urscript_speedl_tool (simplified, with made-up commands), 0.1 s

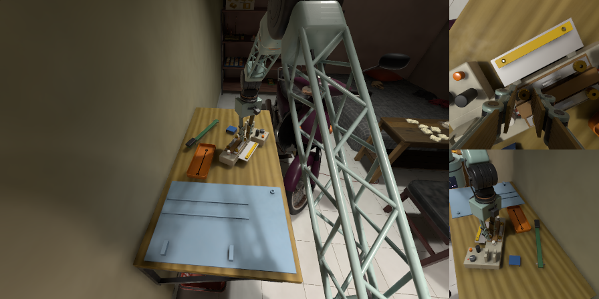R 123 663 842, 0 100 0, -91 0 -42, 27. Camera 760, 0 68 74, 100 0 0

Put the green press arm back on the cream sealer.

speedl(in_tool([-0.079, 0.061, -0.107, 0.00, -0.01, -1.06]), a=5)
rq_move(194)
